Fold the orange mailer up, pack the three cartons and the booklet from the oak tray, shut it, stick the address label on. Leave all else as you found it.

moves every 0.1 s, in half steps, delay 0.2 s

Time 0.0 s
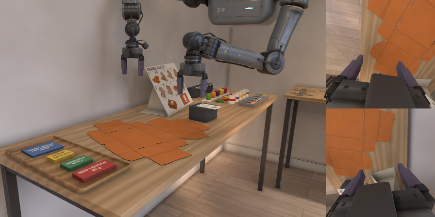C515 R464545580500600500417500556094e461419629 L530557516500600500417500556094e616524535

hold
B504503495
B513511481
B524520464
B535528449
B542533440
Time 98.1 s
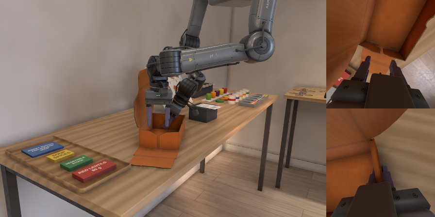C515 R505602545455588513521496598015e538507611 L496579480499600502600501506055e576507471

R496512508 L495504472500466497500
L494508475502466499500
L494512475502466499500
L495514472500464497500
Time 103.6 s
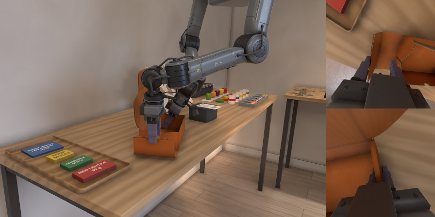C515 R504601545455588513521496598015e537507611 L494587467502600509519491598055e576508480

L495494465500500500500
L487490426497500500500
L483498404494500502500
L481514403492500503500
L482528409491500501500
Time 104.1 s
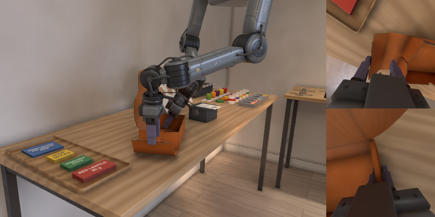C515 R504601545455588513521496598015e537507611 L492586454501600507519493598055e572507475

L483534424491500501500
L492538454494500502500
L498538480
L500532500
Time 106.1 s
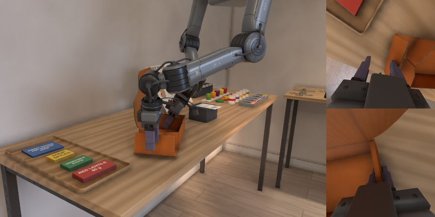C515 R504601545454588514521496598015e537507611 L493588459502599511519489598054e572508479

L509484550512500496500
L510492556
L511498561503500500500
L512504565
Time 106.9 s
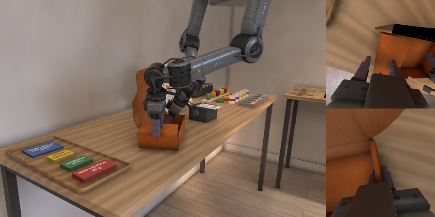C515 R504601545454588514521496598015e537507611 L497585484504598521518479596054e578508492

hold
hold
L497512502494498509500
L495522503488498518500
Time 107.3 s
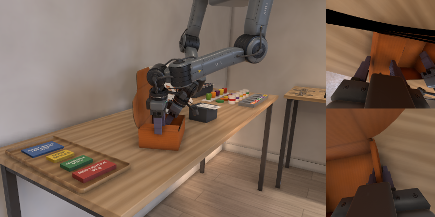C515 R504601545454588514521496598015e537507611 L499586490504598521518479596055e580508493

L495526503483498524500
L492526503482498530500
L492528503487498534500
L492530503493498535500
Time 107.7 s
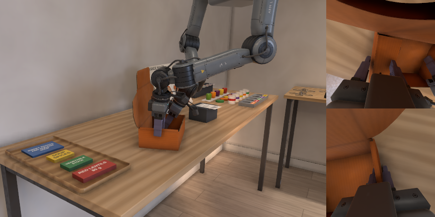C515 R504601545454588514521496598015e537507611 L497590491490599511519491598055e589509481

L490526503500498534500
L488524501503498532488
L489518495504500529500
L489510488501500526490
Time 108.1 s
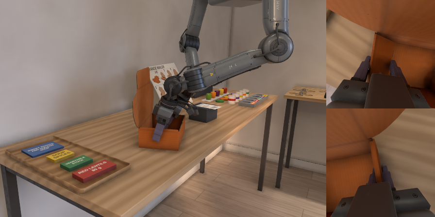C515 R504601545454588514521496598015e537507611 L495596492465593507519499598055e596508473

L491504484499498516500
L495502486496498505490
L495502486494498502467
L496502483
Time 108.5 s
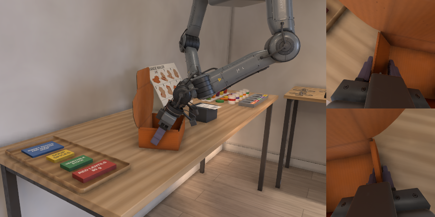C515 R504601545454588514521496598015e537507610 L494598489452587508518502598046e599507472

L496500483497498502500
L494498477
L494500482
L497504492
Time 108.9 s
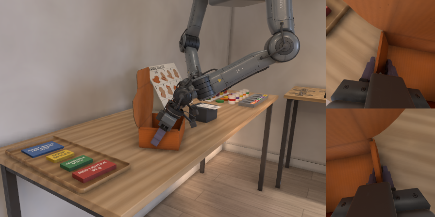C515 R504601545454588513520496598015e537507611 L493599487451587505517504598020e598507471

L497508492496498501500
L497514495496498501495
L497520495496498501504
L498526497
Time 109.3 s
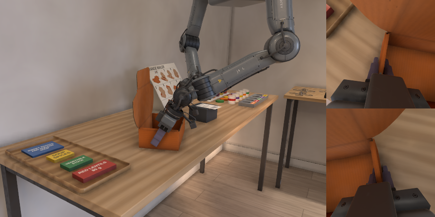C515 R504601545454588513520496598015e537507610 L493599486451587506518503598015e598507471

L499528496
L499530496
L499532496
L498532497
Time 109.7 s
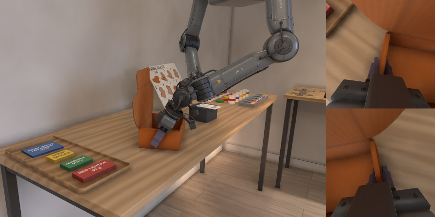C515 R504601545454588513520496598015e537506611 L493600486451587505517504598015e597507471

L498530497
hold
hold
hold
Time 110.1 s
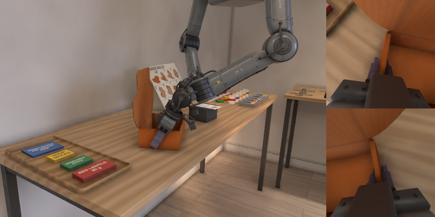C515 R504601545454588513520496598015e537507611 L493601486452587505517504598014e597507472

hold
R496504505502498506519 L499518498500500503519
R495496503497498507500 L500510500501502502500
R494486502496498505500 L498500501504502502500
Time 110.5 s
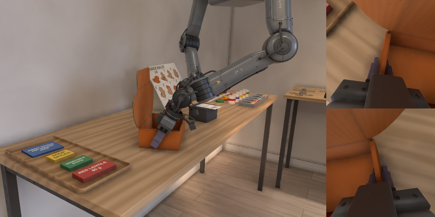C515 R504601545454588513520496598015e537507611 L493601486452587505517504598014e597507472

R497476502498498501500 L500488503506502501500
R502462499497498492500 L500478503504502499500
R508448494496500483500 L502470503501502494500
R510434497496500473500 L504456502498500484500
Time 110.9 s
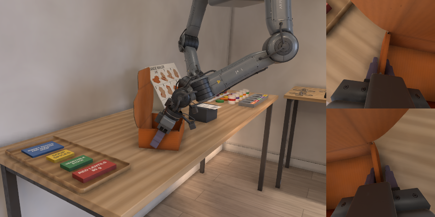C515 R504597545454588509519500598034e536506616 L493599486453588509518500598033e598507471

R512426499495498469500 L507440500495500476540
R510438507497488475500 L510428493495500472540
R516458516501478484500 L514428482495496469530
R516474523503472490500 L515452462496484481500
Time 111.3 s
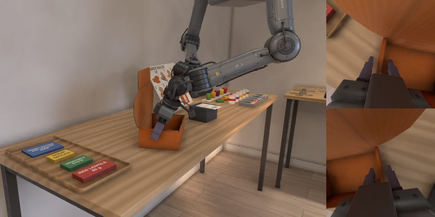C515 R506582544472596505517500599034e544505625 L494588486465593507518499598054e598507472

R516484523503468493500 L517478444497470492500
R522490524503466493500 L522494431499464498500
R520488525504466495500 L520498427500462500500
R517488527504466495500 L518498426498462501500
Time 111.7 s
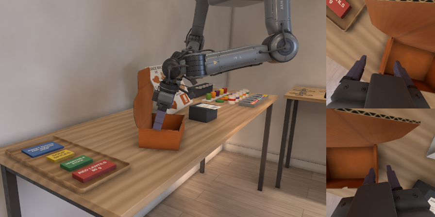C515 R510576550480598501491497600034e550504632 L498579475475597500499500600077e600507475

R516488526504464495500 L520498427498464501500
R520488525504464495500 L521498426498464501500
R519488526504466495500 L520498427498462501500
R519488526503466493500 L520498427498462501500
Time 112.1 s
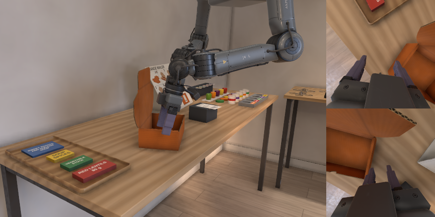C515 R514573555483599499465495593034e557502638 L503578459476597492471500596077e603507476

R520488528504466492500 L521498426498464501500
R519488526505466494500 L521498426498464501500
R517486524504466495500 L521498426498464501500
R519486526504466495500 L520496427498464501500
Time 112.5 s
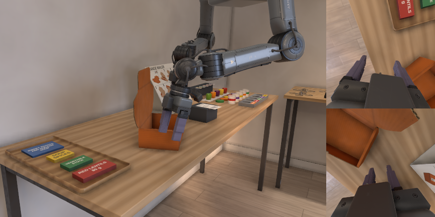C515 R518571561488599498444495583034e567500641 L507578444478596486448500586077e604507477

R521488527504466495500 L521498426500462500500
R519488526504466495500 L521498426500462500500
R517486527503466493500 L521496426498464501500
R519488526503466493500 L522496428497464500500
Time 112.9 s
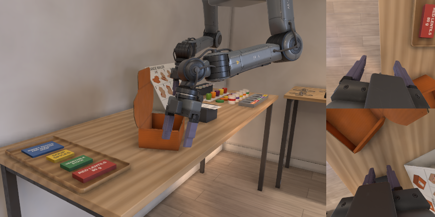C515 R522567567493600498422496562034e577498641 L512577426483596480424500565077e601507477

R520488528504466495500 L522498428497464500500
R517486527504466495500 L520496427498464501500
R516488526504468495500 L522498431498464501500
R513494515503480498500 L521498436498468501500
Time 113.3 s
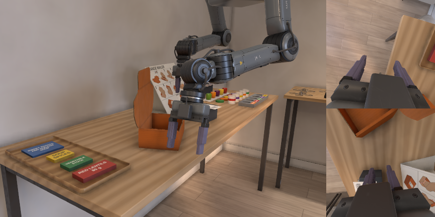C515 R526564573497600499410498543034e589495637 L516576412488596475411500545077e597508474

L516498447498472501500
R498500501502500499500 L508498470500484500500
R499500498
hold
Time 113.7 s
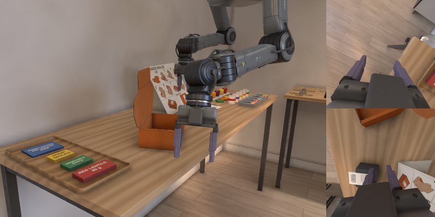C515 R528563575499600500405499531034e591494636 L520576400493596472403500523077e593508471

hold
hold
hold
hold
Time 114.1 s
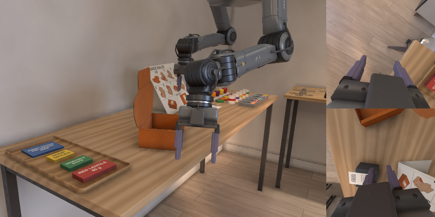C515 R528563575500600501405500531034e592495635 L520576399493596472403500523077e593508471

R500498497
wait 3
B500499497
B502498486
B506496470
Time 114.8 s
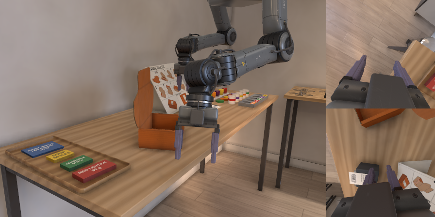C515 R528563575500600501405500532034e592495635 L520576399493596472403500523077e593508471

B508494455
L496500501 B510492443
B511490435
B511490432
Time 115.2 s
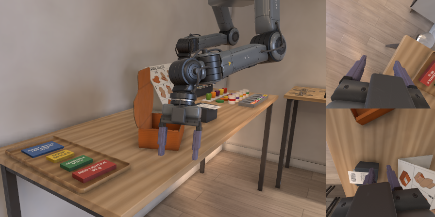C515 R528563581500600501409499541034e599495635 L502576408490596473406500533077e580508472

B511490434
B511492440
B509494450
B507495464
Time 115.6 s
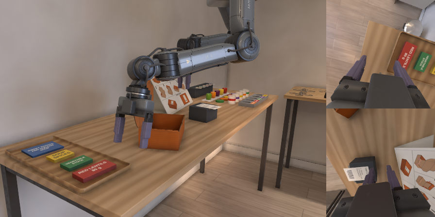C515 R531563595500600501419500559034e611495632 L470576430485596476414500552077e559507476

B504497480
hold
hold
hold
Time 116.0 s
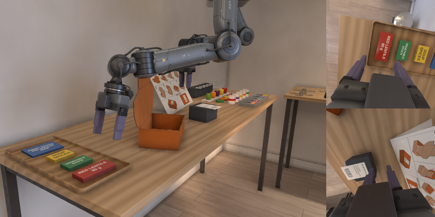C515 R532563601500600501425499566034e615495631 L456576442483596477420500559077e551507479

hold
hold
hold
L491522494500502500500
